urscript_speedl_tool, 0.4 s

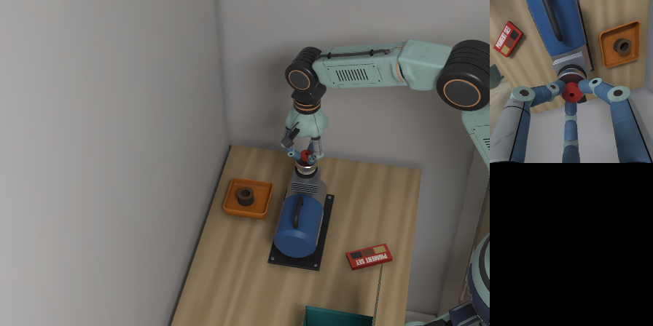R 82 1352 1318, 0 100 -1, -48 1 88, 21, tips 0 -18 146, 17 9 146, -17 9 146. Camera 1567, -3 72 69, 100 4 0

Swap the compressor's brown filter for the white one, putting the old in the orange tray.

speedl(in_tool([-0.001, 0.000, 0.000, -0.01, 0.00, 1.96]), a=5)
rq_move(243)
set_thumb([0.000, 0.000, 0.000])
set_index([0.000, 0.000, 0.000])
set_middle([0.000, 0.000, 0.000])
